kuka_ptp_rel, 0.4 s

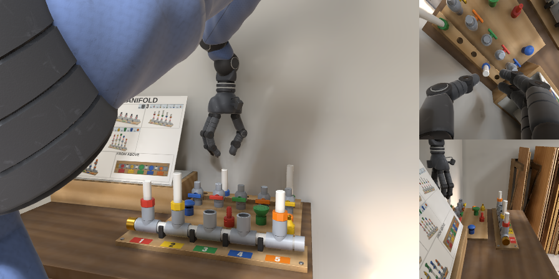R joints 125 9 -128 84 -61 39 17, 849 7 998, -3 2 -100, -83 55 4, 40, tips 0 -32 176, 15 31 178, -15 30 178. Torso joints 568. Camera -35 -471 1168, 85 51 -14, 51 -86 -1

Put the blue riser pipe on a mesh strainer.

PTP_REL {A1 -2.61, A2 -0.33, A3 0.96, A4 -2.01, A5 -1.56, A6 -1.50, A7 -4.94}
GRIP(39.8)
